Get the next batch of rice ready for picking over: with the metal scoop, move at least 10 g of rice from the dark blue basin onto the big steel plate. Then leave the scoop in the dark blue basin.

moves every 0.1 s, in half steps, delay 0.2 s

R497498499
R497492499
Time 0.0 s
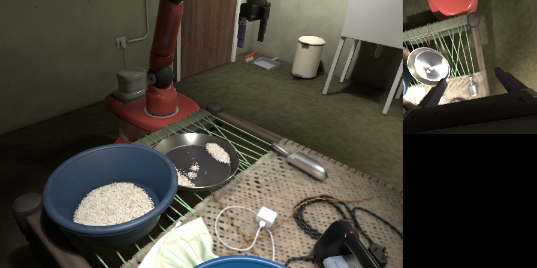C533 R544570505500600500568500574110e475535553

R498478501e502482499
R498464501e500464500
R497454499e500454500
R497454499e502456499
R497462499e500456500
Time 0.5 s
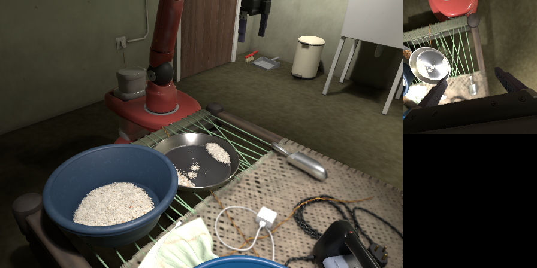C533 R544564505500600500568500574110e475531553

R498478501e498472501
hold
hold
hold
hold
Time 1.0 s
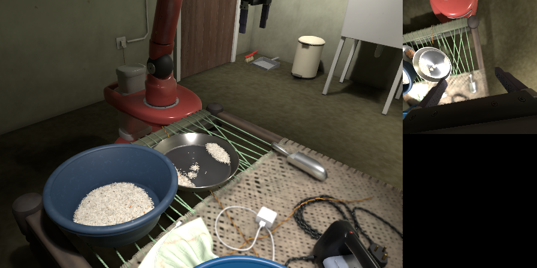C533 R544558505500600500568500574110e475523553

R506514480503500498460
R517530456508500497460
R528548435513500499460
R531558429515502498460
R531566426517502497460
R531568426517502497463
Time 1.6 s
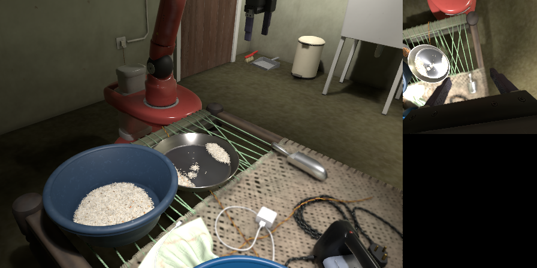C533 R548564497501600505568496574081e480525547

R532572428514502496500
R533576432514502496500
R533578437514502496500
R535582440514502496500
R536584444514502496500
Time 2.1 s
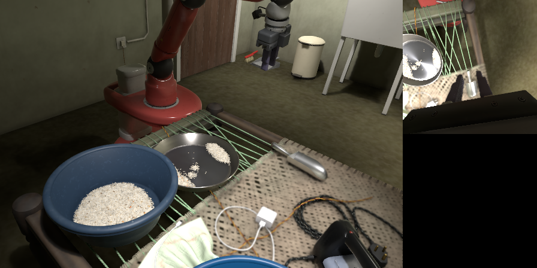C533 R557583478503598520569483571030e493536528

R534586448512502497500
R534588453512502497500
R535590459512502497500
R536592463514504496500
R536594468512504497500
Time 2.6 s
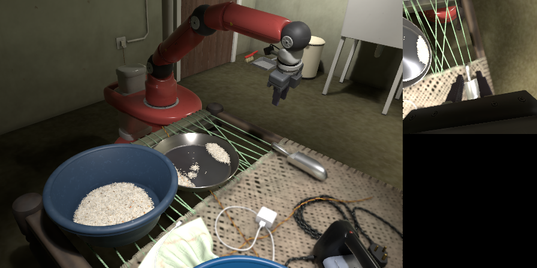C533 R566606464506595532569473567030e505555510

R528596477512502497500
R521596489511502498500
R511580495508502497500
R507558500506502498500
R503530501
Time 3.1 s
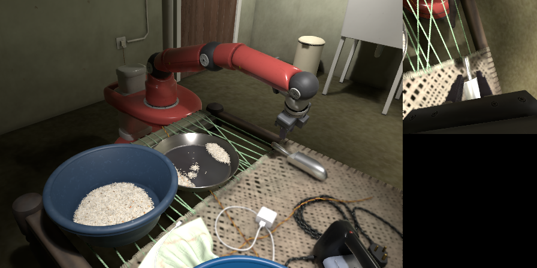C533 R575631456509590543570464561030e513581498

hold
hold
hold
hold
hold
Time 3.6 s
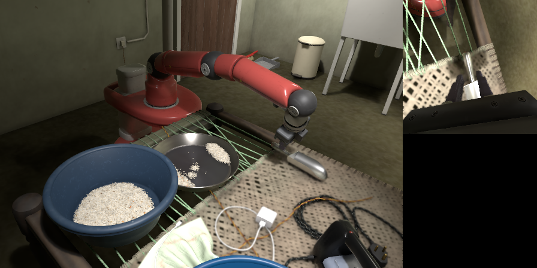C533 R576639456510589545571462560030e514586496

R497498502
R495496503
hold
hold
hold
R508514502
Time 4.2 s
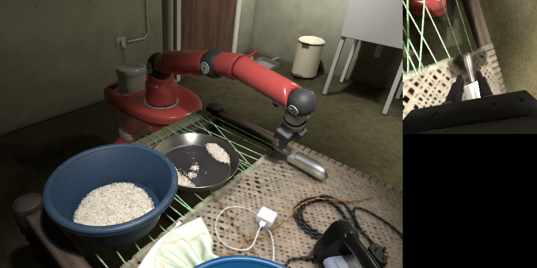C533 R576639456510589545571462560030e513585496

R517530501498500501500
R519540504
R514536508
R507532512
R504530514
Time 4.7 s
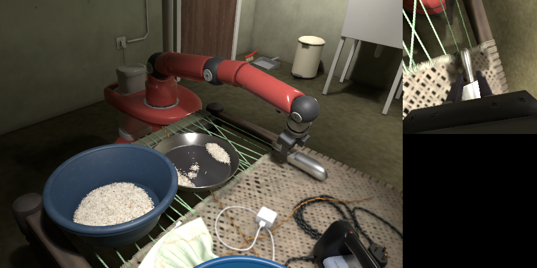C533 R579645457509589545571463560030e516591496

R501526516
R498522515500500500492
R501512509
R503504501
R501500497
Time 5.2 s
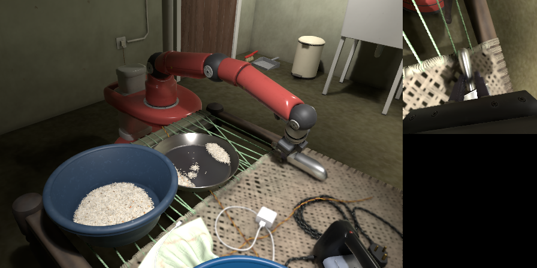C533 R580653460509589545571463560022e516588497

hold
hold
R498498501500500500478
hold
hold
hold
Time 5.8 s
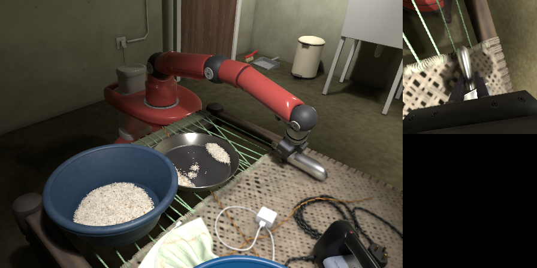C533 R581653460509589545571463560018e517590497

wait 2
R496470500
R493440500
R483410496497500499500
R470400493
R454396487497500502500
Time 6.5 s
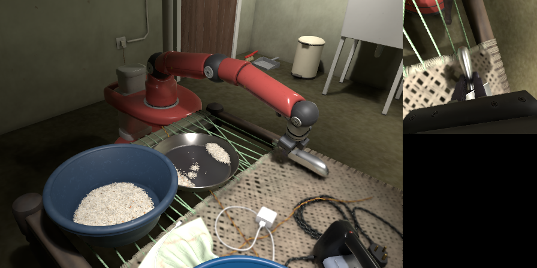C533 R581647459509589545571463560015e516588498

R442404480496500505500
R431416473495500508500
R419430466492500510500
R411444459490498511500
R407456454489498512500
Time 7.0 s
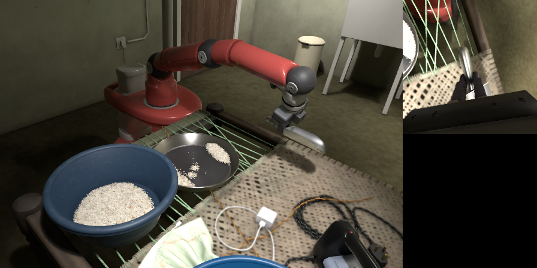C533 R569623455506591541572467561015e510576498

R401472451490498514500
R396484452488500515500
R393490454486500516500
R393490454486498516500
R395492453487498517500
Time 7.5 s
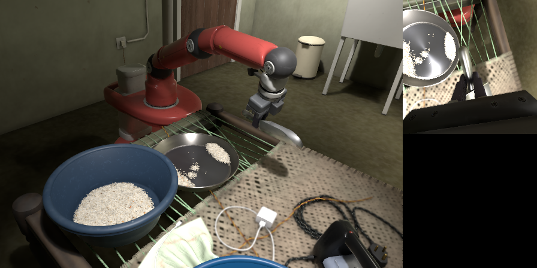C533 R544613443495594533575482564015e501567497

R394492451486498518500
R394494451485498517500
R392492452485498517500
R395494453485498517500
R395494453483498518500
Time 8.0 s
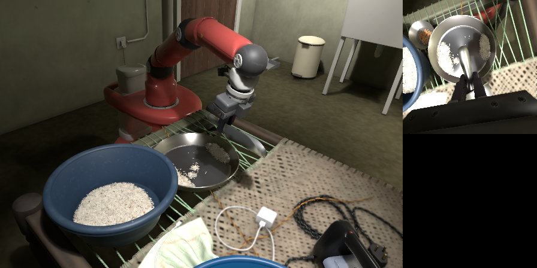C533 R516611429480596521575501566015e492560497

R395492453483498518500
R394494451485498517500
R395496453485498517500
R395496453485498517500
R396494455485498517500
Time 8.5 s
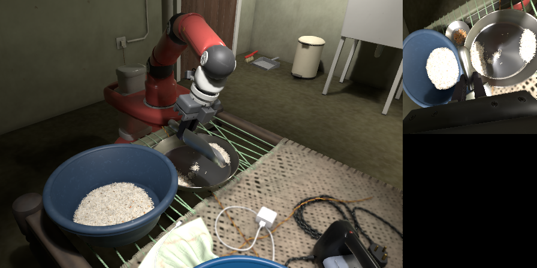C533 R488610416465593507572522566015e485557496

R397498453486498516500
R396502452486498516500
R396504452486498516500
R396506455484498515500
R401506456485496514500
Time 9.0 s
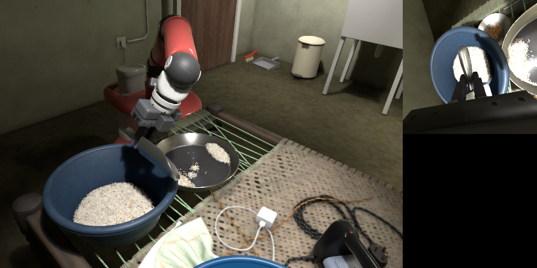C533 R460611403452587495566540563015e478559493

R418508464489496512500
R441506473491498508500
R471500488
R489496497497500502500
hold
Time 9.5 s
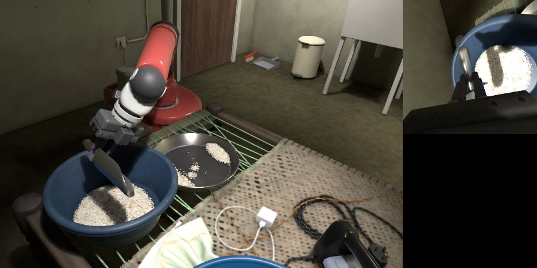C533 R437613393443580485560554559015e471563489

hold
hold
hold
R501498502
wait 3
R503514505497508502500
R503536508492518505500
R504562510489522509500
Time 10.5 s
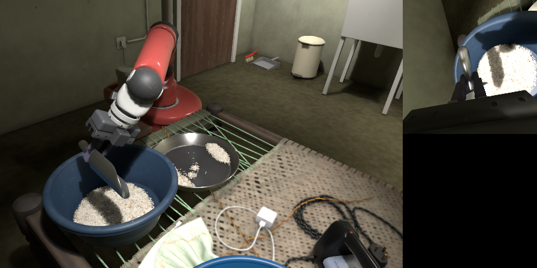C533 R436613392442580484559555559015e471563489

R504574510489520509500
R504584510491512508500
R500586507493504507500
R500584507496500505500
R499576506497496502500
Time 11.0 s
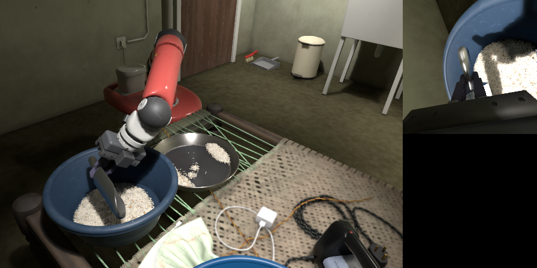C533 R437630394434574488563563544015e477568487

R497554499494486499500
R496532493492474495500
R498510489495466496500
R499504487499462498500
R499500484500462500500
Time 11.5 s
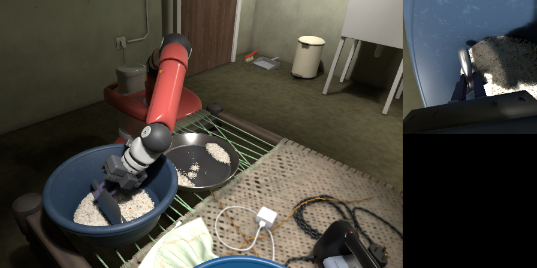C533 R436647393435573478558566547015e480570487

R499498484500462500500
R499498484500460500500
R501496483500460500500
R502496485500462500500
R505496485500462500500
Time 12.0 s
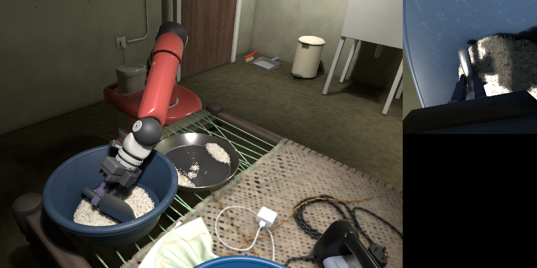C533 R436648389447573457539566564016e476562490

R505498485500462500500
R507498484500462500500
R508496486499462498500
R509498487499460498500
R509498487500460500500
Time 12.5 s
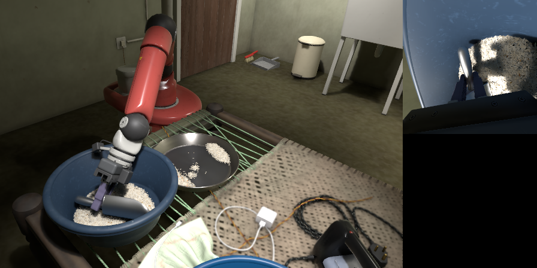C533 R437648384465573442514566574016e468558492

R510498489500464500500
R509496506503472501500
R506498525507482500500
R500500538517492504500
R494502539528498506500
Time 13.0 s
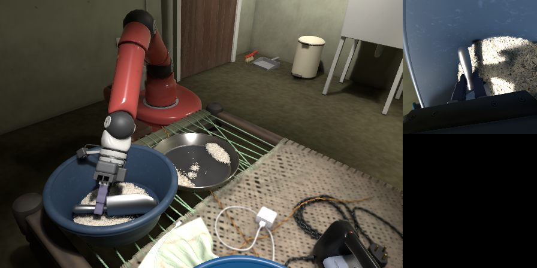C533 R439648382486574434490565575016e451555493

R492502536535498506500
R490502530536498508500
R488500522531490509500
R488500515528482506500
R487502506525476506500
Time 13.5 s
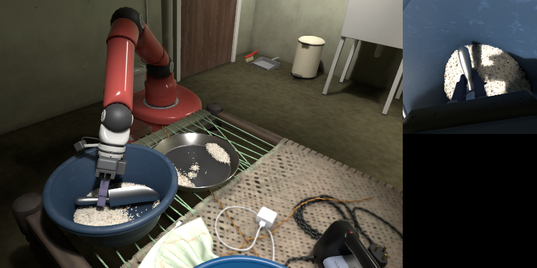C533 R438649391484587453483544588016e441555495

R492500498523472509500
R495500492524472511500
R497500488525474513500
R499502487525476513500
R501500487524476516500
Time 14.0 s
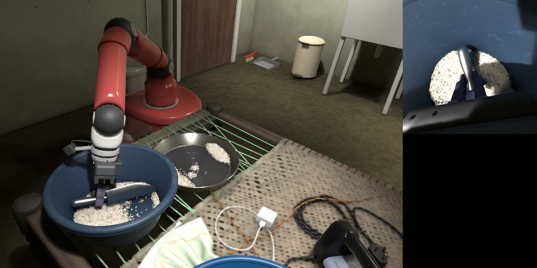C533 R435650392484595472461520590016e437563490

R505496490524480516500
R510490494524484511500
R512472500519490504500
R512454504513492499500
R513436501507492496500
